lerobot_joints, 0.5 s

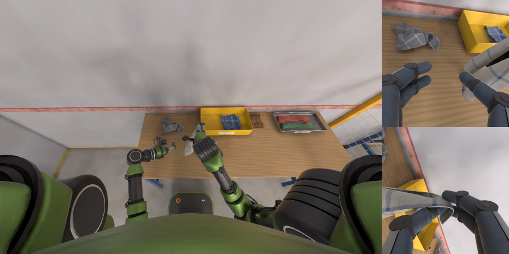R joints -40 -11 139 -16 -100 38, 468 -44 399, 95 0 -32, 32 -14 94, 0, tips 0 -3 141, 12 4 144, -12 5 144. L joints 13 -25 121 67 -82 47, 438 137 243, 71 -30 -64, -25 -95 18, 40, tips 0 29 146, 12 -28 147, -12 -28 147. Torso joints 837. Base. Head 0 58. Camera 100 0 978, 53 0 -85, 0 -100 0
{"right_j1.pos": -40.2, "right_j2.pos": -10.5, "right_j3.pos": 139.2, "right_j4.pos": -16.0, "right_j5.pos": -100.2, "right_j6.pos": 38.1, "right_grip.pos": 0, "right_thumb_x.pos": 0.0, "right_thumb_y.pos": -3.4, "right_thumb_z.pos": 140.9, "right_index_x.pos": 11.5, "right_index_y.pos": 3.8, "right_index_z.pos": 144.0, "right_middle_x.pos": -11.5, "right_middle_y.pos": 4.8, "right_middle_z.pos": 144.1, "left_j1.pos": 13.1, "left_j2.pos": -24.6, "left_j3.pos": 121.1, "left_j4.pos": 66.5, "left_j5.pos": -82.1, "left_j6.pos": 46.6, "left_grip.pos": 31, "left_thumb_x.pos": 0.0, "left_thumb_y.pos": 28.8, "left_thumb_z.pos": 145.6, "left_index_x.pos": 11.5, "left_index_y.pos": -27.9, "left_index_z.pos": 146.8, "left_middle_x.pos": -11.5, "left_middle_y.pos": -27.9, "left_middle_z.pos": 146.7, "t1.pos": 836.7, "forward.pos": 0.0, "left.pos": 0.0, "turn_left.pos": 0.0, "pan.pos": 0.0, "tilt.pos": 58.1}

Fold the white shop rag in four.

{"right_j1.pos": -37.8, "right_j2.pos": -8.5, "right_j3.pos": 139.7, "right_j4.pos": -9.4, "right_j5.pos": -102.2, "right_j6.pos": 45.2, "right_grip.pos": 0, "right_thumb_x.pos": 0.0, "right_thumb_y.pos": 16.3, "right_thumb_z.pos": 128.7, "right_index_x.pos": 11.5, "right_index_y.pos": -12.4, "right_index_z.pos": 135.6, "right_middle_x.pos": -11.5, "right_middle_y.pos": -13.1, "right_middle_z.pos": 134.9, "left_j1.pos": 13.1, "left_j2.pos": -24.6, "left_j3.pos": 121.1, "left_j4.pos": 66.5, "left_j5.pos": -82.1, "left_j6.pos": 46.6, "left_grip.pos": 31, "left_thumb_x.pos": 0.0, "left_thumb_y.pos": 28.9, "left_thumb_z.pos": 145.6, "left_index_x.pos": 11.5, "left_index_y.pos": -27.6, "left_index_z.pos": 146.7, "left_middle_x.pos": -11.5, "left_middle_y.pos": -27.6, "left_middle_z.pos": 146.6, "t1.pos": 836.7, "forward.pos": -0.1, "left.pos": 0.1, "turn_left.pos": 0.0, "pan.pos": -0.1, "tilt.pos": 58.1}
